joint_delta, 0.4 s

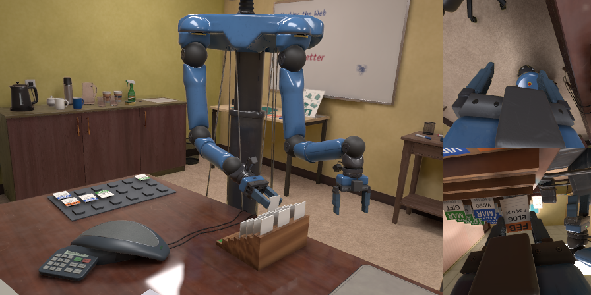R joints -43 7 81 37 -20 135, 490 227 118, 54 78 -31, -84 54 -10, 53. L joints 42 6 104 0 -104 -20, 384 490 87, 7 7 -99, 38 -93 -4, 94. Torso joints 678. Base. Camera 1621 357 598, -93 -26 -25, -28 96 3

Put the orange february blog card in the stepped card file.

R498510474517515480495 L500501499500500500500 B500500500
